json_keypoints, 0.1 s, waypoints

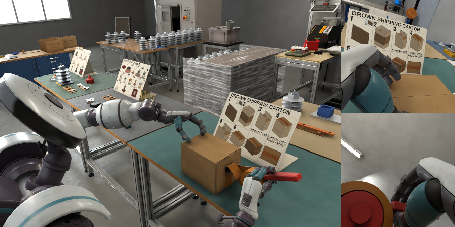R 794 -287 164, 100 -3 0, 0 12 99, 16, tips 15 40 152, 33 73 153, 10 80 155. L 802 103 184, 6 -77 -64, -99 1 -12, 70, tips 22 -13 153, 30 -103 155, 6 -103 154. Base. Camera 26 -706 796, 57 72 -41, 77 -64 -5
{"right": {"points": [674.1, -283.1, 163.1, 794.1, -288.8, 145.7, 794.1, -284.3, 181.7], "thumb": [15.4, 39.5, 152.2], "index": [33.2, 72.6, 153.2], "middle": [9.7, 79.8, 154.5]}, "left": {"points": [794.5, 195.1, 259.9, 757.3, 103.5, 178.3, 847.0, 102.3, 188.8], "thumb": [21.5, -12.5, 152.8], "index": [30.2, -102.9, 154.5], "middle": [5.6, -103.5, 153.9]}, "base": [0.0, 0.0, 0.000]}

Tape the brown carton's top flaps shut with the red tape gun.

{"right": {"points": [674.4, -281.8, 189.3, 794.3, -286.5, 179.0, 794.3, -284.2, 200.3], "thumb": [33.4, 65.3, 143.3], "index": [32.0, 66.1, 150.8], "middle": [8.2, 65.5, 149.3]}, "left": {"points": [795.3, 194.3, 252.8, 757.1, 103.4, 170.0, 849.9, 102.3, 181.1], "thumb": [17.5, -10.5, 153.4], "index": [30.2, -103.1, 154.5], "middle": [4.0, -105.4, 154.4]}, "base": [0.2, 0.1, 0.001]}
